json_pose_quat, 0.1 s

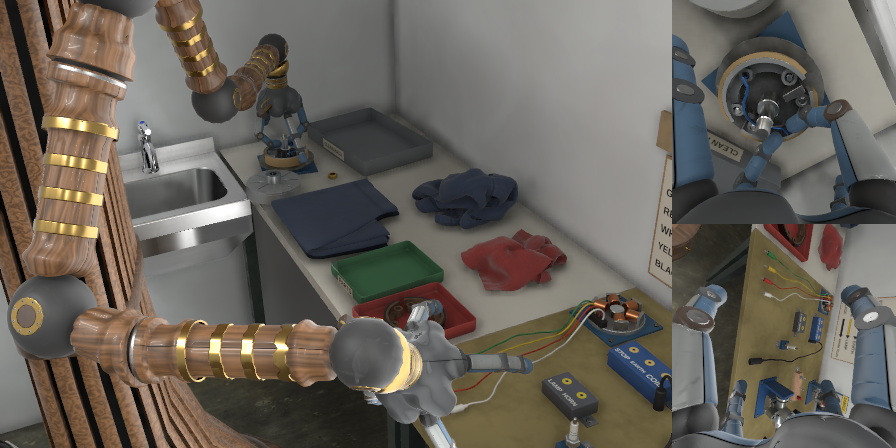R 461 -478 206, 48 55 -68, 88 -31 37, 195, tips 0 -110 179, 109 0 179, 0 109 179, -109 0 179. L 328 789 46, 2 4 -100, -96 -29 -3, 15, tips 0 18 163, 144 0 160, 0 -17 163, -145 0 158. Base. Camera 219 -1336 962, 10 87 -49, 99 -14 -5
{"right": {"position": [0.461, -0.478, 0.206], "rotation": [0.064, -0.709, -0.582, -0.393], "gripper": 0.195, "thumb": [0.000, -0.110, 0.179], "index": [0.109, 0.000, 0.179], "middle": [0.000, 0.109, 0.179], "ring": [-0.109, 0.000, 0.179]}, "left": {"position": [0.328, 0.789, 0.046], "rotation": [0.021, -0.804, 0.595, 0.003], "gripper": 0.015, "thumb": [0.000, 0.018, 0.163], "index": [0.144, 0.000, 0.160], "middle": [0.000, -0.017, 0.163], "ring": [-0.145, 0.000, 0.158]}, "base": [0.000, 0.000, 0.000]}

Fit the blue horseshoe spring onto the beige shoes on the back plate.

{"left": {"position": [0.328, 0.788, 0.048], "index": [0.147, 0.000, 0.157]}}
